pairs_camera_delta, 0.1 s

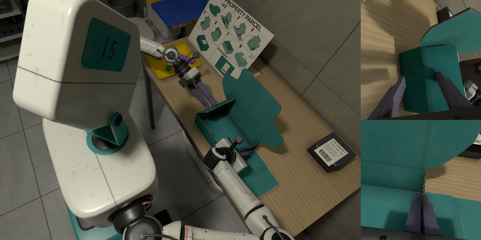R 280 131 952, 65 1 76, 49 75 -43, 3. L 126 -73 1002, 63 75 21, 33 -1 -95, 70. Base. Camera 891, 5 -53 -85

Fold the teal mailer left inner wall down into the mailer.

R: position x=-1 y=-1 z=+0 rotation rx=-0.2 ry=+0.4 rz=+0.0 grip=-3 | L: position x=+10 y=+17 z=-8 rotation rx=+2.6 ry=-0.7 rz=+1.2 grip=+1 | base forward=+0 left=+0 turn_left=+0.0
